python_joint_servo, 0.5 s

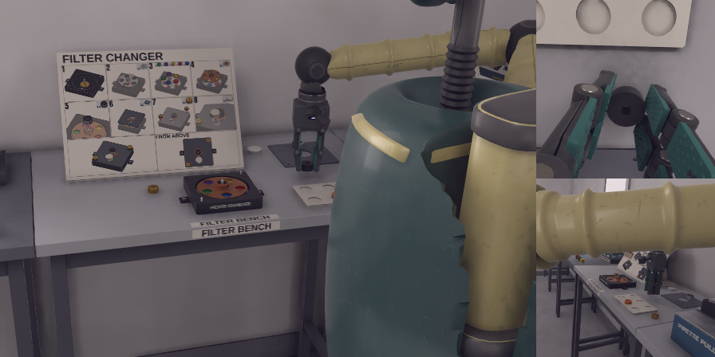R joints 107 51 73 117 98 82 -86, 652 -192 48, 0 0 -100, 50 87 0, 29. Torso joints 480. Base. Camera -641 756 717, 76 -50 -41, -53 -85 4
arm.servo_j([1.865, 0.893, 1.277, 2.050, 1.704, 1.429, -1.500])
arm.gripper.move(0.029)
torso.move(0.480)
base.move(0.000, 0.000, 0.000)

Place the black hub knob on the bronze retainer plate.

arm.servo_j([1.859, 0.725, 1.346, 2.007, 1.753, 1.461, -1.974])
arm.gripper.move(0.021)
base.move(0.000, 0.000, 0.001)
